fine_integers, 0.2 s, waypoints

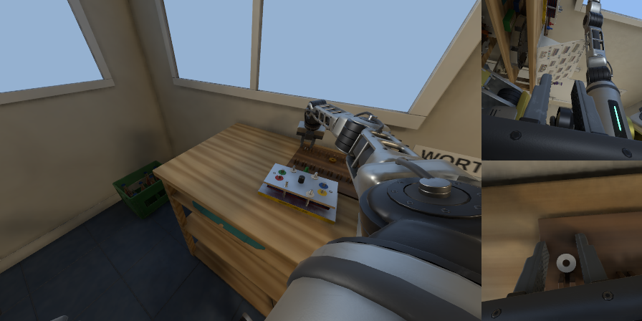R 399 -755 803, 12 -29 -95, -92 -38 0, 33. L 302 102 879, -32 -95 0, -1 0 100, 25. Base. Camera 105 -58 1205, 60 -54 -59, -67 -75 0
39873,-75450,80258,24448,-16342,3967,3306,30192,10230,87904,15539,-2584,-2465,2475,0,0,0

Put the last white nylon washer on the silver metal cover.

39574,-74771,80273,24322,-16985,3313,3301,30209,10227,87898,15540,-2582,-2466,2475,-12,0,2
